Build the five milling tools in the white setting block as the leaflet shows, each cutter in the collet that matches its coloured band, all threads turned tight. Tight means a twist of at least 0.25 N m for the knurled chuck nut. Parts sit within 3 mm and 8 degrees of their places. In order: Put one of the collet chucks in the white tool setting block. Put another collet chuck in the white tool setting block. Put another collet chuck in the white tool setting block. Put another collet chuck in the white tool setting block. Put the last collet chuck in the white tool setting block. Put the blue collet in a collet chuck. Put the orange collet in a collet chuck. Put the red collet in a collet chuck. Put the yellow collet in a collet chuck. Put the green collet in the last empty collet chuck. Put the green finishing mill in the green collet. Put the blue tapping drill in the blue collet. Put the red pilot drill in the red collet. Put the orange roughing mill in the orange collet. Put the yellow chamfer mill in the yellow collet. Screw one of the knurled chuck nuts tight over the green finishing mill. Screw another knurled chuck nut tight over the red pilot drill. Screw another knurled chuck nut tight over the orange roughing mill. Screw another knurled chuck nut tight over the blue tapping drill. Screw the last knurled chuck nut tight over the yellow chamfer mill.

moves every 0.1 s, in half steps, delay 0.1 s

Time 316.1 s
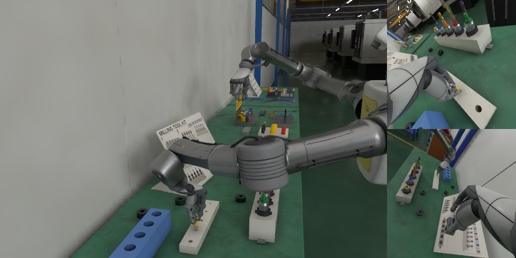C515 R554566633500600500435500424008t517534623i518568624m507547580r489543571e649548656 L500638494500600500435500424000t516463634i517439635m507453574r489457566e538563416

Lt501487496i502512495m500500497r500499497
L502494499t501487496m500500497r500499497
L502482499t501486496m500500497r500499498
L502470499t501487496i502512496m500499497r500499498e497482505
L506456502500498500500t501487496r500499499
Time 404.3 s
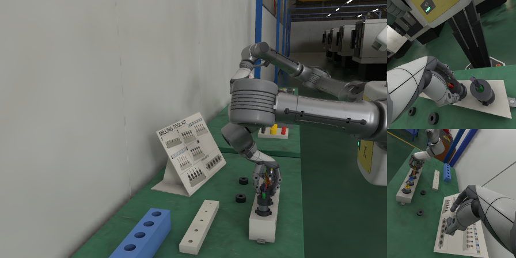C515 R554567633500600500435500424008t517534623i518568624m507547580r489543571e648549656 L560623515500600500400500491035t514475634i525423635m506424635r489456570e534536438

L504498499500614500500t502478494i499511498m500510497r500500497
L504498499499614502500t501480495r500500497e497512598
L505498497499614502500t501482496r500500497
L503498497498616501500t500491498i499505499m500504499r500500499e507500584
L502498499498616501500t500499500i500499500m500499500r500500502
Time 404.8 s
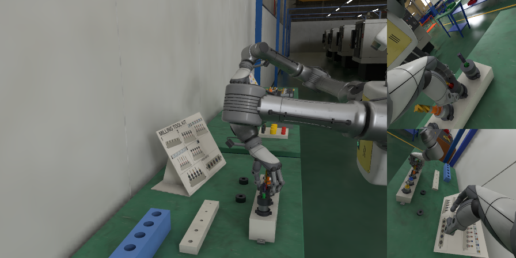C515 R554567633500600500435500424008t517534623i518568624m507547580r489543571e649549656 L560623515500600501441499580034t514475634i526424635m506424635r489456565e533538460

L502498499498582501500t500499500
L503498497499522502500t500500499i500499500m500499500
L501498496500480500500t500500499m500499500e499500496
L501498496500466500500t500501500i500499500
L501498498500464500500t500502500i500497500m500498500
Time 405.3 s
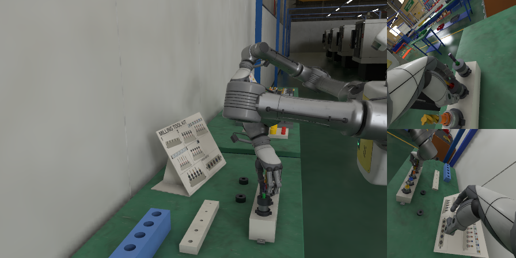C515 R554567633500600500435500424008t517534623i518568624m507547580r489543571e648549656 L560623515500600500458500591038t514476634i526422636m506422635r489456567e534538464

L501498498500462500500
L501498498500446500500i500499500e497500472
L501498496500418500500m500499500r500500502
L501498496500396500500r500500503e496498429
L501500496502388501500t500501500
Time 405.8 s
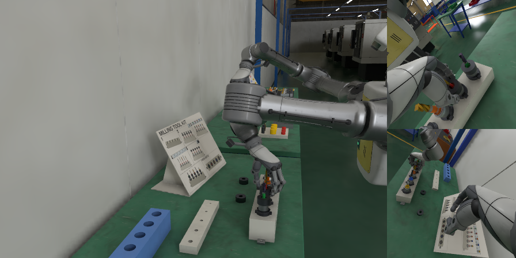C515 R554567633500600500435500424008t517534623i518568624m507547580r489543571e648549656 L560623515500600499413500549042t514478634i526420636m506420635r489456569e533538453

L501500496502388501500r500500502e503490408
L501498496502388499500
L501496498502388499500t500497501i500504500m500503500e517472411
L501498496502388501500t501496501i500505500m500505500
L503496497502412501500t501496500e523454444
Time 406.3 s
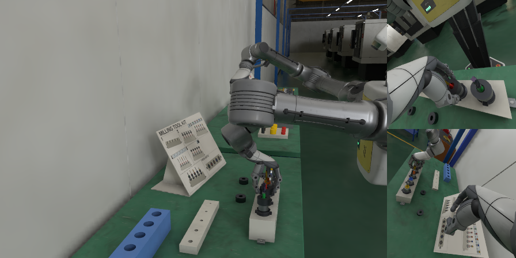C515 R554567633500600500435500424008t517534623i518568624m507547580r489543571e649549656 L560623515499600498413499451038t514477634i526422636m506422635r489456571e536531430

L505496497504456499500t500497499i499502499m500501499
L502498499t501490498i499504499m500503499r500500498
Lt501484496i499506498m500505498r500500497
L502498499500500500500t501485497m500504499r500500497
Lt501484496i499507498m500505498r500500497
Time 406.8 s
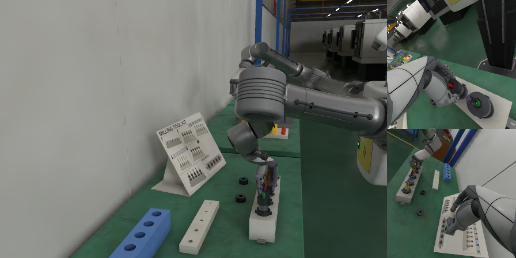C515 R554567633500600500435500424008t517534623i518568624m507547580r489543571e648549656 L560623515500600500424500435035t514476634i526424635m506424635r489456568e538528426

Lt501483496i499508499m500506498r500500497
L502498499500524500500t501481496m500507498r500500497
L502498499499568502500t501481495i499508498r500500497e480544538
L502498499500602500500t501482496r500499497e475548572
L502500499500614500500t501484496i499507498m500506498r500499497
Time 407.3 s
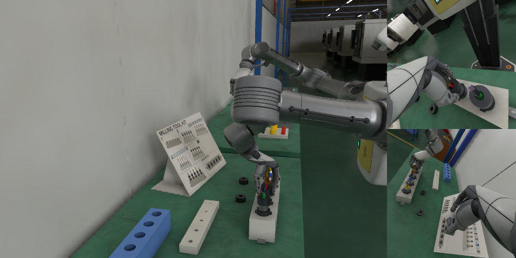C515 R554566633500600500435500424008t517534623i518568624m507547580r489543571e649549656 L560623515499600500404499471035t514475634i526424635m506424635r489456564e535534433

L502498499500614500500t501486497r500499497e485530599
L502498499500614500500t501486497r500499498
L502498499498614499500t500486497e497512598
L503498497498616501500t501485497r500498499
L502498499499616502500t500493498i499504499m500503499r500499500e507500584
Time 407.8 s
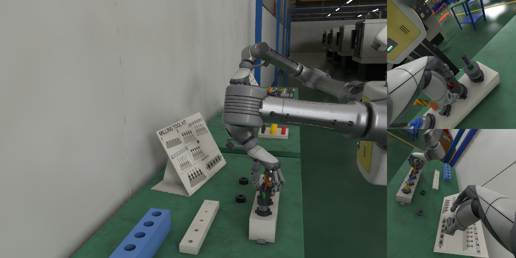C515 R554567633500600500435500424008t517534623i518568624m507547580r489543571e649549656 L560623515500600501426500567035t514475634i526424635m506424635r489454561e533539456

L502498499499614502500t500499500i500499500m500500501r500501500
L503498497498564501500t500501500m500499500
L503498497498478501500
L501498496500414500500t500501500i500499500m500499500e494502459
L499498496500390500500t500501500m500498500
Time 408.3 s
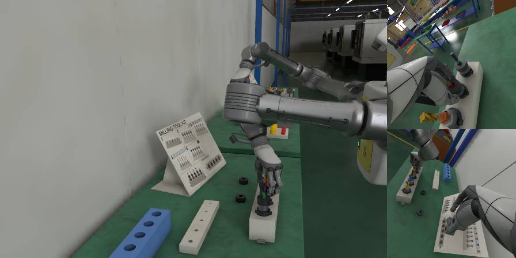C515 R554567633500600500435500424008t517534623i518568624m507547580r489543571e648549656 L561623515500600500440500580039t514477634i526422635m506422635r489455561e533539460

L499498498500388500500t500502500i500498500e495498422
L501498496500388500500t500501500i500499500
L502498499502386501500t500501500i500499500r500501503e505486410
L502498499502386501500m500499500r500501506
L501498496502386501500t501496500i500503500m500503500r500501510e517472409
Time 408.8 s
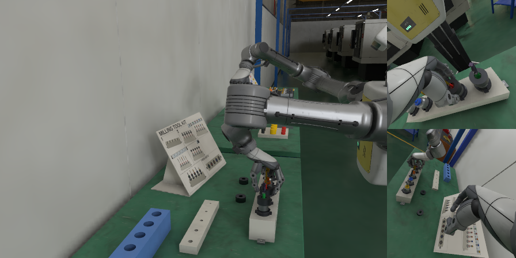C515 R554567633500600500435500424008t517534623i518568624m507547580r489543571e649549656 L560623515499600499401499490042t514478634i526421635m506421635r489456564e534536438

L501498496502386499500i500501500m500501500
L503496497504436499500t501485497i499506499m500506498r500500503
L503496497502524499500t502475493i498511497m500511496r500500497e493518511
L502500499500588500500t503469490i498515497m500514496r500500497e479538565
L502498501501610498500t502472491i499514497m500513496r500500497
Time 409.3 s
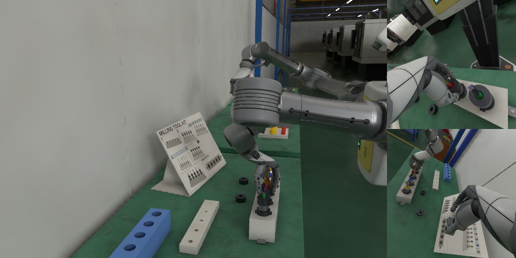C515 R554566633500600500435500424008t517534623i518568624m507547580r489543571e649549656 L560623515499600500404499471034t515473633i525423635m506424634r489457568e535535433

L504498501501614498500t502473491i499514497m500513496r500500497e485530599
L504498499500614500500t502475492i498513497m500512496
L505498497499614502500t501479494i498511498m500510497r500500497e497510598
L505498497499616502500t501482495i498509498m500508498r500499497
L503498497499616502500t500490498i500504499m500504499r500500499e507500584
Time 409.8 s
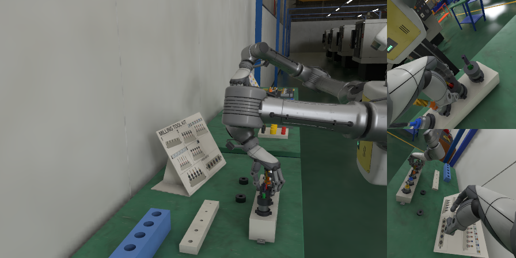C515 R554567633500600500435500424008t517534623i518568624m507547580r489543571e649548656 L560623515500600501426500567034t515474634i526424635m506424634r489456564e533540456

L503498497499614502500t500499500i501500500m500499500r500500502
L503498497498564501500t500500499i500499500
L503498497499478502500t500500499i500499500m500499500
L501498496499414502500i499499500m500499500e495498457
L499498496500390500500t500500501i500499500
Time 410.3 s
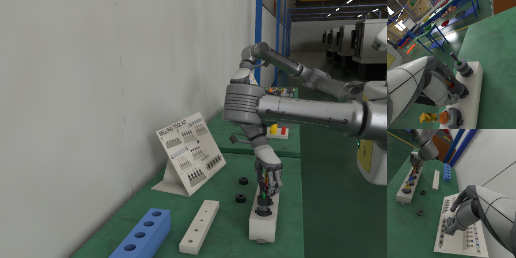C515 R554567633500600500435500424008t517534623i518568624m507547580r489543571e648549656 L560623515500600500440500580038t514477633i526422635m506423635r489456566e533539460

L499498498500402500500t500501500i500498500m500498500e496498437
L501498496500430500500t500501500
L502496499500454500500
L502498499502462499500t500501500r500500501
L502498499502462499500
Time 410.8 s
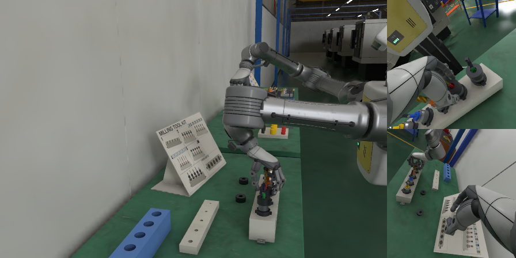C515 R554567633500600500435500424008t517534623i518568624m507547580r489543571e649549656 L560623515500600500405500531041t514478633i526420635m506421635r489456566e533539447

L501500496500462500500e502496469
L501500496500448500500r500500502
L501498496502418501500t500501500m500499500r500500503e509484432
L501498496502396501500t500498501i499503501m500502501r500500505
L501498496502388501500t501496501i499504501m500504501e523456419
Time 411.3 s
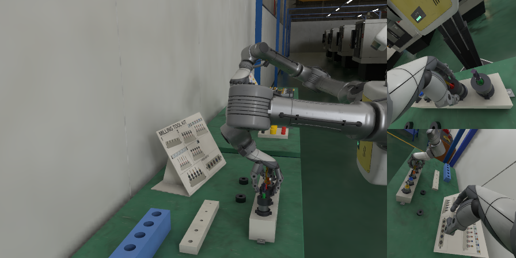C515 R554567633500600500435500424008t517534623i518568624m507547580r489543571e649548656 L560623515499600499405499469042t514478634i526421635m506421635r489456570e535535433

L503498497502436501500i500504500r500500502
L503496497502524501500t500496499i500503499m500502499
L502500499500588500500t501490498i500505498m500504498r500500497e480546563
L499500502501612498500t501485497i499507499m500506498
L502498501501616498500t501484496i499507498m500507498r500500497e484528601
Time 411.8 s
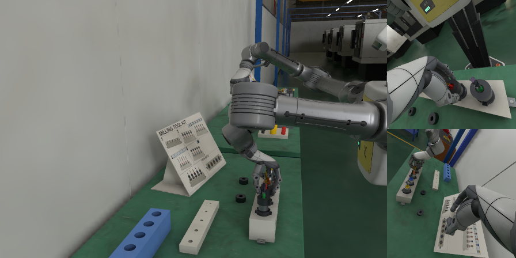C515 R554567633500600500435500424008t517534623i518568624m507547580r489543571e648549656 L560623515500600500400500491035t514475634i526424635m506424635r489456569e534537437

L502498499500614500500t501483496i499509498m500508498r500500497
L504498499499614502500t501485496i499509498r500500497e497510598
L504498499499614502500t501486497i499508499m500507498r500500497
L502498499498614501500t500493498i499504499m500503499r500500499e507502586
L502498499498614501500t500499500i500499500m500499500r500500502
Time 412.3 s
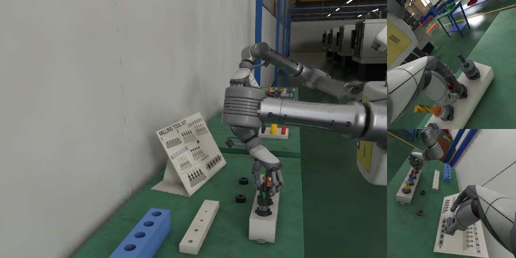C515 R554567633500600500435500424008t517534623i518568624m507547580r489543571e649549656 L560623515500600501441500580034t514475634i526424635m506424635r489456565e533540459

Lt500501500
L502498499499478502500i500499500m500499500e500496494
L501498496500412500500i500499500m500499500
L499498496500390500500t500501500m500498500e493504438
L499498496500388500500t500502500i500498500m500498500
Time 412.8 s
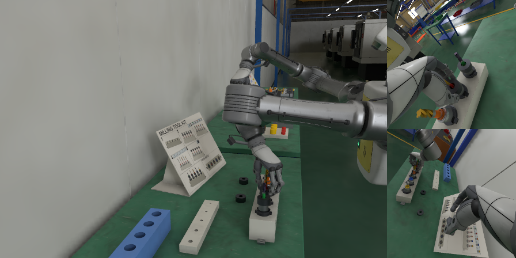C515 R554567633500600500435500424008t517534623i518568624m507547580r489543571e648549656 L560623515500600500425500566039t514477634i526422635m506422635r489456568e533540456

L501498496500388500500e499494415
L503498497502386501500t500501500m500499500
L502498499502386501500r500500501e511484404
L501498496502388499500t501496500i499504500m500503500r500500504e517472409
L499500496502388499500i499502500m500502500r500500503
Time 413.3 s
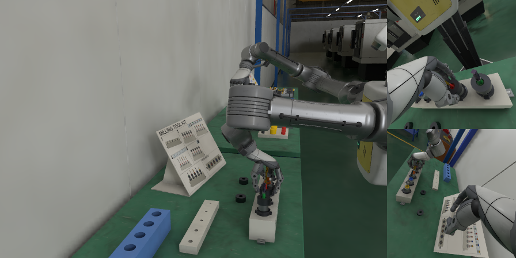C515 R554567633500600500435500424008t517534623i518568624m507547580r489543571e649549656 L560623515499600499405499470041t514478634i526421635m506421635r489456569e535535433

L501498496t501485497i499507499m500507498r499500500
L503496497502522499500t502475493i499512497m500511496r500500497
L504498499502588501500t502472492i499513497m500512496e479542565
L502498501500612500500t502474492i498514496m500513496r500500497
L504498501500614500500t502476493i498513497m500511497r500500497e485526599
